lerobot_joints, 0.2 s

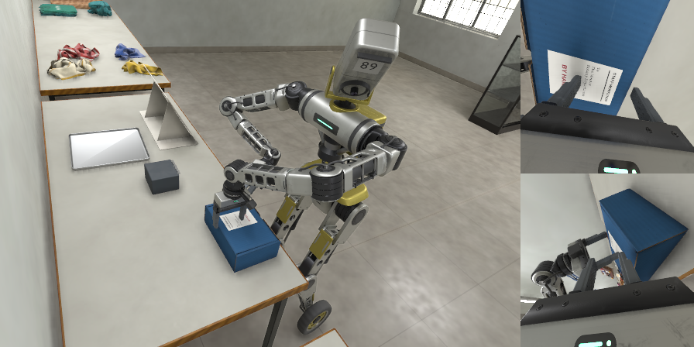R joints 55 49 -121 135 -50 -73 -158, 349 -83 123, 87 43 -23, -26 1 -97, 40. L joints 90 8 -110 78 -87 70 -23, 465 -5 92, 2 -1 -100, 100 -5 3, 90. Torso joints 428. Base. Camera 939 657 892, -53 -61 -58, -81 57 14
{"right_j1.pos": 55.3, "right_j2.pos": 49.4, "right_j3.pos": -120.6, "right_j4.pos": 134.6, "right_j5.pos": -50.3, "right_j6.pos": -72.7, "right_j7.pos": -158.5, "right_grip.pos": 36, "left_j1.pos": 90.0, "left_j2.pos": 7.9, "left_j3.pos": -110.0, "left_j4.pos": 78.3, "left_j5.pos": -87.0, "left_j6.pos": 69.7, "left_j7.pos": -22.7, "left_grip.pos": 82, "t1.pos": 428.3, "forward.pos": 0.0, "left.pos": 0.0, "turn_left.pos": 0.0}

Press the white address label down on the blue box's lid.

{"right_j1.pos": 55.3, "right_j2.pos": 49.4, "right_j3.pos": -120.6, "right_j4.pos": 134.7, "right_j5.pos": -50.3, "right_j6.pos": -72.8, "right_j7.pos": -158.6, "right_grip.pos": 36, "left_j1.pos": 91.8, "left_j2.pos": 8.9, "left_j3.pos": -109.3, "left_j4.pos": 80.6, "left_j5.pos": -86.5, "left_j6.pos": 70.9, "left_j7.pos": -21.7, "left_grip.pos": 82, "t1.pos": 428.1, "forward.pos": 0.0, "left.pos": 0.0, "turn_left.pos": 0.0}
